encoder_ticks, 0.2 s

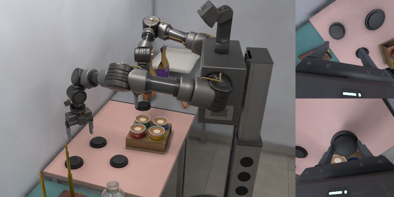R joints 102 27 -114 123 -69 -1 54, 430 -185 130, 0 0 -100, -76 -65 -1, 73. L joints 103 9 -128 59 -65 29 -88, 660 200 157, 0 0 -100, -76 -65 0, 94. Torso joints 734. Base. Camera 162 1472 1058, 13 -87 -47, -99 -15 1
3208,2350,756,3449,1264,2037,2657,73,3220,2151,592,2717,1311,2378,1049,94,734,0,0,2048

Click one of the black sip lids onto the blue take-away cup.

3212,2285,786,3515,1254,2036,2788,71,3220,2152,593,2718,1312,2377,1049,94,734,0,0,2048
